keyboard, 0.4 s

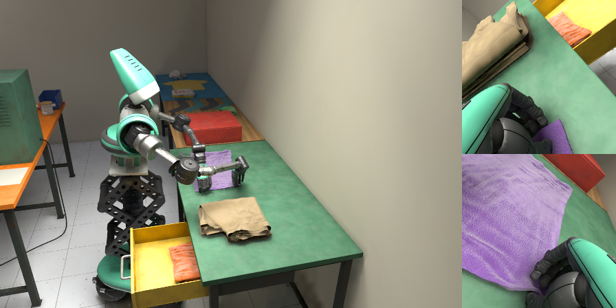R 35 1024 1746, -1 100 6, -13 -6 99, 16, tips 15 30 125, 21 62 126, 4 61 126, -12 63 121, -28 64 109. L -155 1024 1694, -2 100 5, -29 -5 96, 17, tips 14 -30 125, 21 -63 126, 4 -62 125, -12 -61 122, -28 -64 109. Base. Camera 1841, 0 43 90, 100 -1 0

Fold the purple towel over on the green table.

R> w2 x16 thumb 0 6 0 index 0 -7 0 middle 0 -7 0 ring 0 -5 0 little 0 -7 0 L> a1 w4 x17 thumb 0 -6 0 index 0 6 -1 middle 0 6 0 ring 0 7 0 little 0 6 0
